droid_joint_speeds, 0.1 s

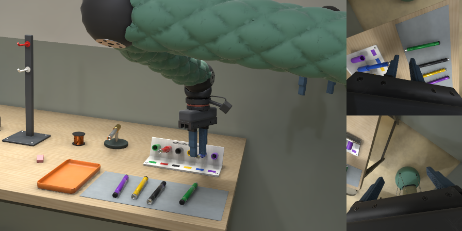R joints 86 39 -80 120 -89 98 -99, 637 -70 272, 0 0 -100, 0 -100 0, 110. L joints 102 58 -119 114 94 -72 -110, 670 319 103, -11 -4 -99, -29 96 0, 28. Torso joints 691. Camera -300 962 509, 84 -48 -26, -48 -88 7

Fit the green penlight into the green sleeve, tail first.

[-0.01, 0.00, -0.01, 0.00, -0.02, -0.01, 0.00, 0.00, 0.02, 0.02, -0.06, 0.05, -0.07, -0.15, -1.15, 0.75, 0.011]
